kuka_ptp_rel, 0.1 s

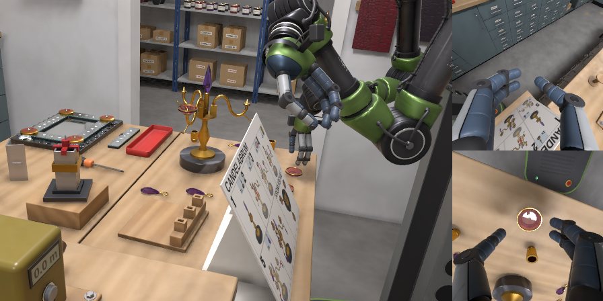R joints -27 -24 116 -39 -100 -81, 299 -186 70, 0 0 -100, -24 97 0, 71, tips 0 -45 145, 12 44 147, -12 44 146. L joints 2 8 130 -59 -104 159, 384 413 392, -45 62 -64, 82 57 -3, 22, tips 0 20 146, 12 -19 147, -12 -19 147. Torso joints 733. Base. Camera 535 1069 602, -1 -92 -39, -100 -3 9

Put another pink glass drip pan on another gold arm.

R: PTP_REL {A1 -0.24, A2 0.30, A3 -1.42, A4 0.15, A5 0.71, A6 0.91}
R: GRIP(71.9)
L: GRIP(22.2)
